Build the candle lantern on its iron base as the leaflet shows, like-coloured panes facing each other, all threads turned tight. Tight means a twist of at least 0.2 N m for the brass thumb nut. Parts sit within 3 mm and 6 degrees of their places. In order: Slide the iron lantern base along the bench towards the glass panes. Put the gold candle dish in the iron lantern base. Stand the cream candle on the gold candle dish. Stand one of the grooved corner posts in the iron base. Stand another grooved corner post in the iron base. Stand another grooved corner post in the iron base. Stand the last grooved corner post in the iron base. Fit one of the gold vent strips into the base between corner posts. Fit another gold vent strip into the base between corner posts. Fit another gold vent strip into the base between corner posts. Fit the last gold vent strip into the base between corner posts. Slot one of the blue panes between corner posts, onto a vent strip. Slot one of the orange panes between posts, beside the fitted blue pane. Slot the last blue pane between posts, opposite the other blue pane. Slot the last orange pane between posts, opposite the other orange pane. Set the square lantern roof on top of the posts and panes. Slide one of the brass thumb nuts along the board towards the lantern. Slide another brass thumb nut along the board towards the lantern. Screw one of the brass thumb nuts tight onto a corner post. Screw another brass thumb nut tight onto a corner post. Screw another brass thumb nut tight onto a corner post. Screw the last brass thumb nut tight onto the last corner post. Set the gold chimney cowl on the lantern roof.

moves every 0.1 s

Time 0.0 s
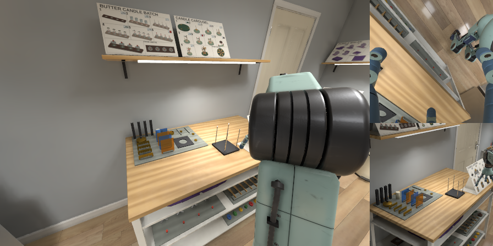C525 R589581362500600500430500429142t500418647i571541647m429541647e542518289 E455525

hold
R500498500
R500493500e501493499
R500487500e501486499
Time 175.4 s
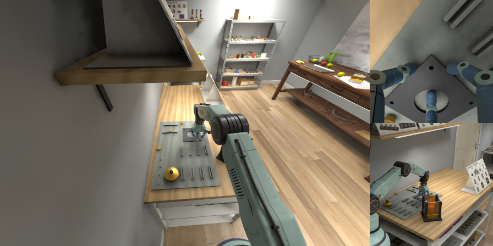C541 R529672407501600500404501471053t500465646i530517646m470517646e542573328 E495541

Rt500505499i494497499m506497499
R502500501t500498501i502501501m497501501
R510501502500497500500t500493502i504504502m495504502
R519501504500494500500m494503502
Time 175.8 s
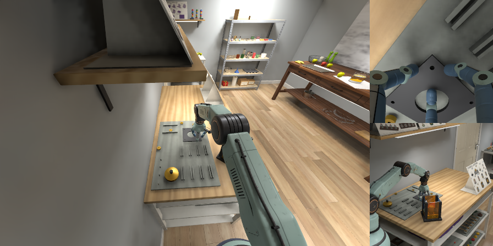C541 R530671407500600500405500469049t500467646i528516646m473517646e543573329 E495541

R525502505500492500500t500498500i503502501
R528503505500492500500i501500500m498498501
R527503505500492500500t500501500i500499500
R527503505499492499500m500496500
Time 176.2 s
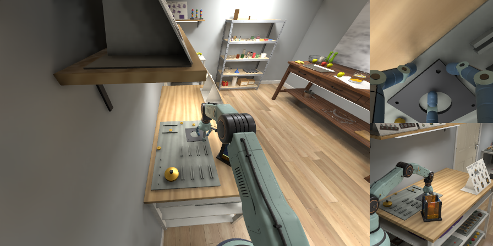C541 R540671409499600501409500458055t500466646i530517647m469520647e549573329 E495541

R528503505499492499500
R528503505500492499500i499500500m501495500
R528503505500492499500m501495500
R527502505499492499500m502495500
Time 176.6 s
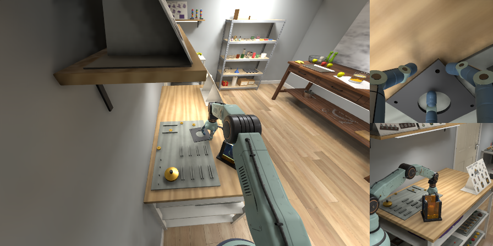C541 R552671412500600501415500447053t500466647i530517647m469518647e554576330 E495541

R525502504499493499500
R521503504500494499500m503496500
R513503502
Rt500494500i505503500m497501500
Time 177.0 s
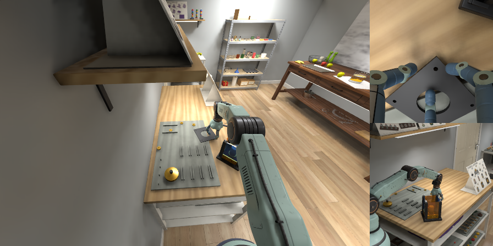C541 R560671413500600501420500440051t500466647i529517647m471514647e559578331 E495541

R501501500m494504500
Rm494505500
Rm495504500
Rm498503500
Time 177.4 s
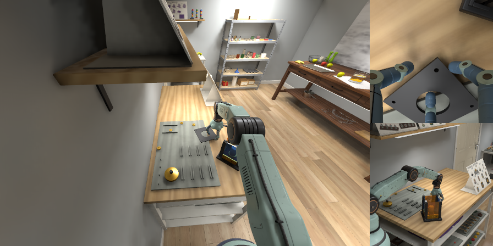C541 R560671413500600501420501440063t500460647i534520647m465519647e559578331 E495541

Rm500501500
hold
Rm501500500
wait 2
R498501499499501500500
R497503498499503499500
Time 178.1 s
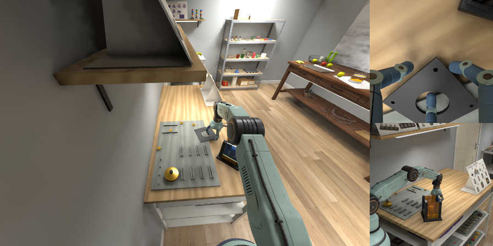C541 R560672413501600500419500441064t500460647i534520647m465520647e558579331 E495541

R496504498499504498500
R496503498499503498500
R498502498499502499500
hold
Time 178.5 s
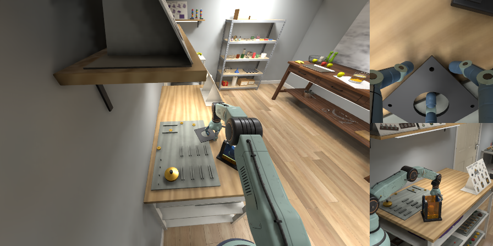C541 R559673412503600499417501444063t500460647i534520647m465519647e557579331 E495541

hold
R500501500t500505500i495497500m505498500
hold
Rt500505500i495497500
Rt500505500i495497500m504498500
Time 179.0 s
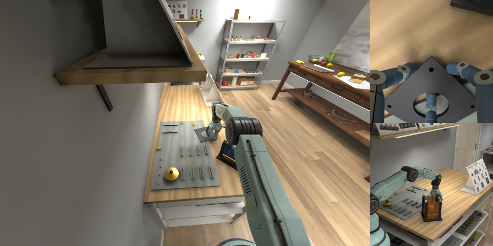C541 R559673412503600498417501444054t500465647i530517647m470517647e557580331 E495541

Rt500505500i499499500m504498500
Rt500501500i498499499m501500500
Rt500510497i486492495m513492496
Rt500521492i473484487m525485488
Rt500528487i465480480m533480481
Rt500527488m533481481
Ri467483481
Ri468483482
hold
R500498500
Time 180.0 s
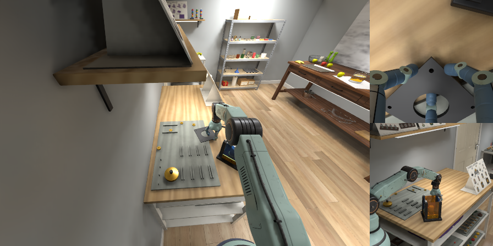C541 R559673412503600498417501444048t500469646i527515646m471516646e557580331 E495541

R500488500
R500475499
R501460497500501500500
R503448495500503501500
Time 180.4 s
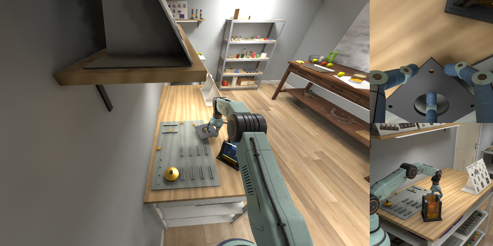C541 R559661411503600498416502445048t500469646i527515646m472517646e557573329 E495541

R506441490500506501500
R508440484500509501500
R512444475501514500500
R516450467501518500500t500525489i467484482
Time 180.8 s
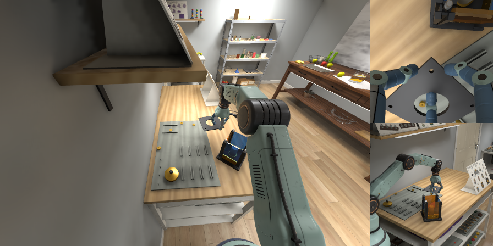C541 R563636403503600499408502460048t500469646i527515646m472517646e559554321 E495541

R520458458501523501500
R523469453500527502500
R526480448500530502500
R527489446500531501500
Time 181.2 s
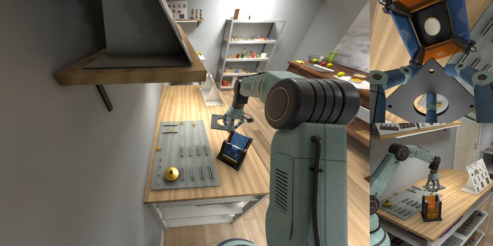C541 R574625382501600500400501500048t500469646i527516646m471517646e563533303 E495541

R525497448500529501500
R523503454500527501500
R518507464500521501500
R511507477500513501500
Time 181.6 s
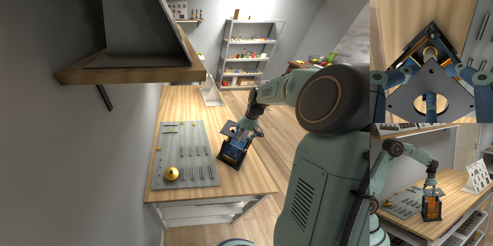C541 R582626364499600501406499535048t500469646i527516646m471517646e565523290 E495541

R505504488500507500500
hold
hold
hold
